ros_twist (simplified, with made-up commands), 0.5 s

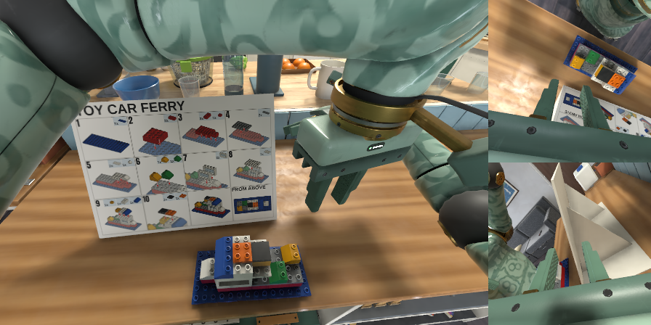R 605 -28 194, -40 89 -21, 83 25 -50, 36. L 397 -70 220, 0 0 -100, -46 89 0, 32. Base. Head 10 42. Camera 215 14 435, 73 13 -67, 17 -98 0

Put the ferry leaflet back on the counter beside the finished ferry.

right_twist: {linear: {x: 0.015, y: -0.037, z: 0.010}, angular: {x: 0.00, y: 0.00, z: 0.00}}
right_gripper: {position: 0.036}
left_twist: {linear: {x: 0.000, y: 0.000, z: 0.000}, angular: {x: 0.00, y: 0.00, z: 0.00}}
left_gripper: {position: 0.032}
cmd_vel: {linear: {x: 0.000, y: 0.000}, angular: {z: 0.000}}
head: {pan: 0.00, tilt: 0.00}
